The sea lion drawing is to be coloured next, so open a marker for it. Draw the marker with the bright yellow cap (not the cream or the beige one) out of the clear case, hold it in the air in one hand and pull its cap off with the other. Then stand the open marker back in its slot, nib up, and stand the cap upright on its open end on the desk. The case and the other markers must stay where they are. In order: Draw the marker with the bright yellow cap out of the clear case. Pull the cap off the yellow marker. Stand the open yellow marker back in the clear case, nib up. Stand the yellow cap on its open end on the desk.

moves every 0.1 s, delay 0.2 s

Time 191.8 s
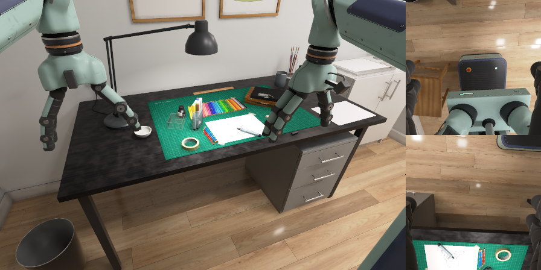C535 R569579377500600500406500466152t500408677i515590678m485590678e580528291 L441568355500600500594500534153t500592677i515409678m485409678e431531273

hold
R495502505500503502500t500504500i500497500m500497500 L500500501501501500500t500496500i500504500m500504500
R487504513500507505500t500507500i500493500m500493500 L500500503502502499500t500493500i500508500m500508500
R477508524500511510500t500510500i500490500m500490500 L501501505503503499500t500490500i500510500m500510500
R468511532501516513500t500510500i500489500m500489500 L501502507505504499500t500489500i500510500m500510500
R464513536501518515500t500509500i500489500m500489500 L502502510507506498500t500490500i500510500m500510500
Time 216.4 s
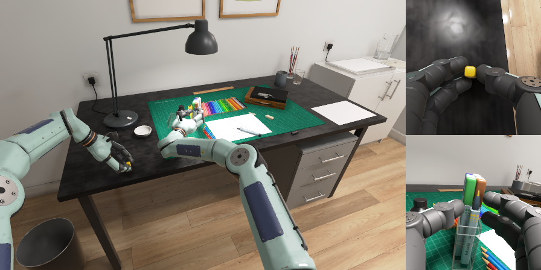C535 R491631490528498596595487472023t500476676i515522678m485523678e537605369 L425651415548585521533504406007t500514676i515483678m485487678e404579314

Rt500504500i500495500m500495500
Rt500504500i500495500m500495500
Rt500504500i500495500m500495500
Rt500504500i500495500m500495500
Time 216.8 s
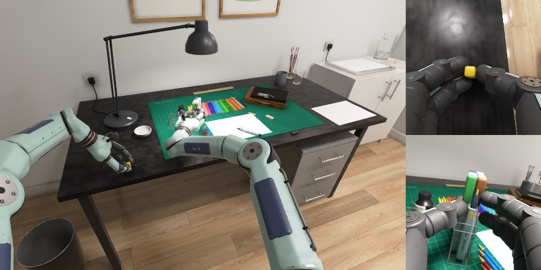C535 R492631489521502598596483479015t500480676i515518678m485518678e543602369 L425652415548585521533504406007t500514676i515483678m485487678e404579313

R500499500t500499500i500499500m500495500
R500497500t500502499i500497499m500498499
Rt500505498i500496498m500497498
Rm500499499
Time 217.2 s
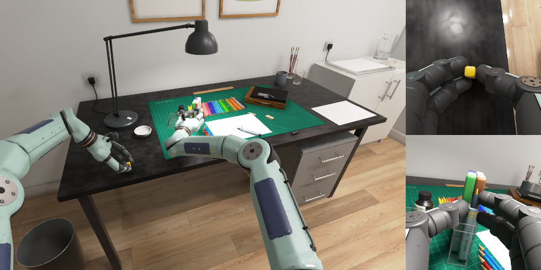C535 R492631489522502598596483479010t500482677i515515679m485514679e543602369 L425651415548585521533504406007t500514676i515483678m485487678e404579314

Rt500506498i500496498m500497499
Ri500495498
hold
R499500501500501500500
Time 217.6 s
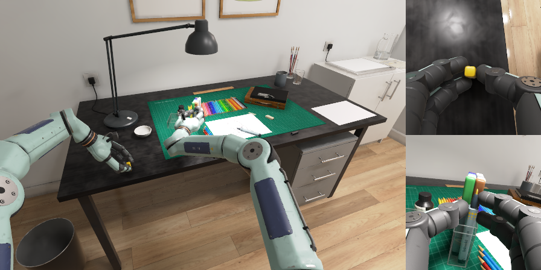C535 R492630489522502598596483479009t500483676i515515678m485514678e543601369 L425651415548585521533504406007t500514676i515483678m485487678e404579313

R496500501501503501500
R494500501501505502500
R494501501501505502500
R495500501501505502500
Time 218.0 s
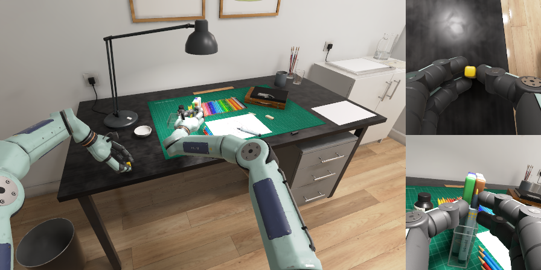C535 R491630489523501597596484477009t500483676i515514678m485514678e541602369 L425651415548585521533505406007t500514676i515483678m485487678e404579314

R496502500501503501500
R498501500
R499501500
hold
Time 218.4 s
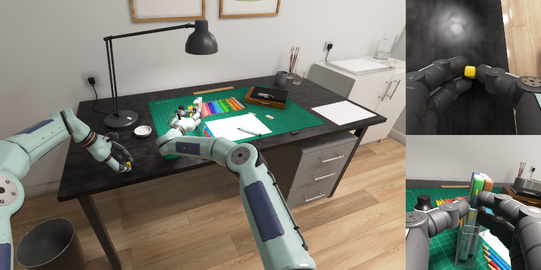C535 R490631490530501595595486471009t500483676i515514678m485514678e535606369 L425652415548585521533504406007t500514676i515483678m485487678e404579313

hold
hold
hold
Rt500504499i500497499m500497499 Lt500498499
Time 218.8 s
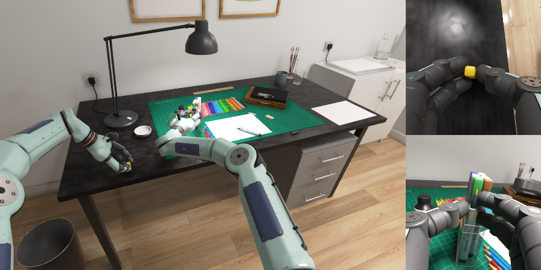C535 R489631490530501595595486471009t500483676i515514678m485514678e534606369 L425652415548585521533504406007t500514676i515483678m485487678e404579314

Rt500501500i500499500m500499500 Lt500499500i500501500m500501500
Rt500499500i500501500m500501500 L499500500t500501500i500499500m500499500
hold
Rt500499500i500501500m500501500 L500500500t500501500i500499500m500498500
Rt500499500i500501500m500501500 Lt500501500i500499500m500498500
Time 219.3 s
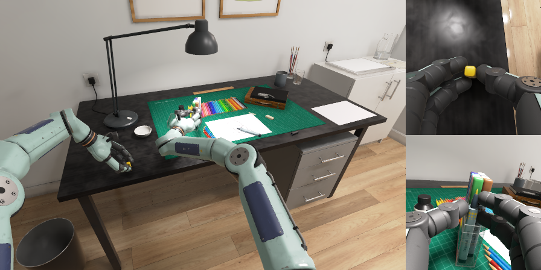C535 R489631490530501596595486471011t500482677i515515679m485515679e534606369 L425651415548585521533504406008t500515677i515483678m485486678e404579314

R500500500t500497500i500503500m500503500 Lt500504500i500496500m500496500
Rt500494500i500507500m500507500 Lt500508500i500493500m500493500
Lt500509500i500493500m500492500
Rt500497500 Li500496500
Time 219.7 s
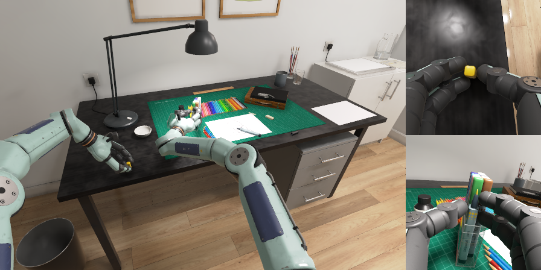C535 R489631490530501596595486471014t500480677i515517678m485517678e534606369 L425652415548585521533504406013t500517677i515480678m485484678e404579314

Li500499500
Li500501500
hold
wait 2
L499499500
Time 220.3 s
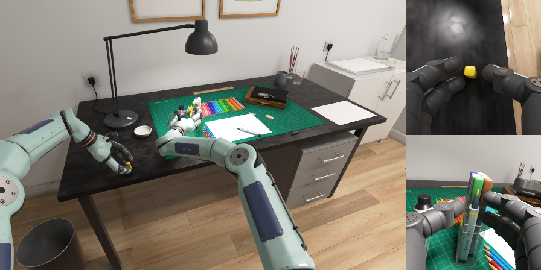C535 R489631490530501596595486471024t500476677i515523679m485523679e534606369 L425651415548585521533504406026t500525677i515476678m485477678e404579314

hold
R500500499 L499499499
hold
hold
hold
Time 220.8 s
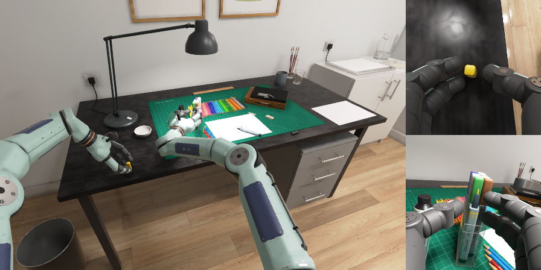C535 R489631489530501596595486471024t500476677i515523679m485523679e534606369 L425651415548585521533504406026t500525677i515476678m485477678e404579313

R498498492 L497491499
R497496484 L494481497
R496494480 L491473496
R496495479 L490469495
R495495476 L487461495
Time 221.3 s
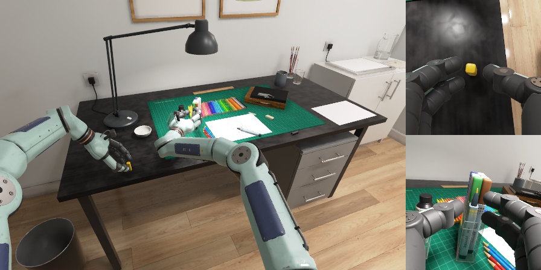C535 R488630486529500596595486471024t500476677i515523679m485523679e536604369 L424647415548585521533505406026t500525677i515476678m485477678e404578313

R494493471 L487456494
R494491469500501500500 L489462495
R494492470 L492473496
R495493475 L495487498
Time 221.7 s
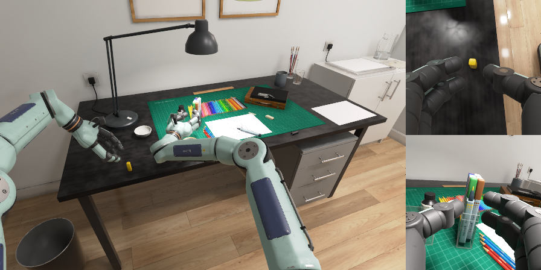C535 R486628476529500596595486471024t500476677i515523679m485523679e540600368 L418632412548585521534505406026t500525677i515476678m485477678e404574311

R495495480e503497499
R497497489e502501500 L500500500
hold
hold
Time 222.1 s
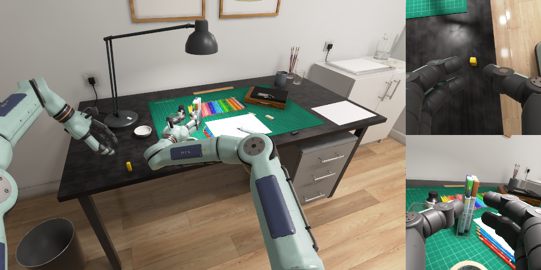C535 R484625464529501596595486471024t500476677i515523679m485523679e542596367 L416624411548585521533505406026t500525677i515476678m485477678e405574311

hold
hold
hold
hold
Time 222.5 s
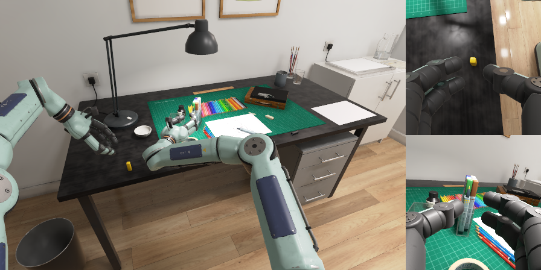C535 R484625464530501595595486470024t500476677i515523679m485523679e542596367 L416624411548585521533504406026t500525677i515476678m485477678e405574311

hold
hold
hold
hold
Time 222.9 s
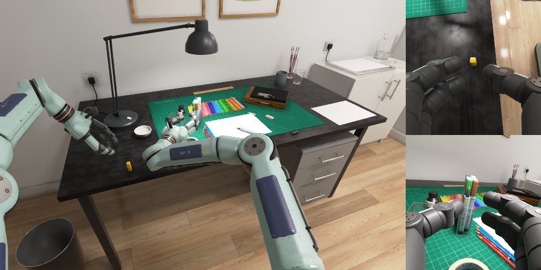C535 R484625464530501595595486470024t500476677i515523679m485523679e542597367 L416624411548585521533504406026t500525677i515476678m485477678e405574311

done
